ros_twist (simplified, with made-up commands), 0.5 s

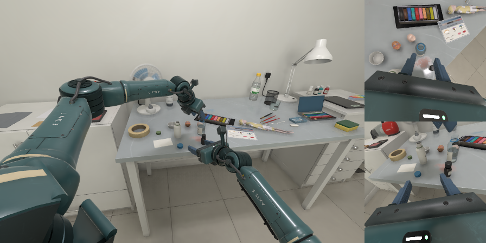R 550 298 62, 39 85 -35, 91 -41 0, 72. L 661 371 138, 61 -8 -79, -15 -99 -2, 45. Camera 102 54 457, 70 52 -48, 59 -80 0

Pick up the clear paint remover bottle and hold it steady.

right_twist: {linear: {x: -0.001, y: 0.001, z: 0.000}, angular: {x: 0.00, y: 0.00, z: 0.00}}
right_gripper: {position: 0.072}
left_twist: {linear: {x: 0.033, y: 0.015, z: -0.011}, angular: {x: -0.02, y: -0.20, z: 0.25}}
left_gripper: {position: 0.045}
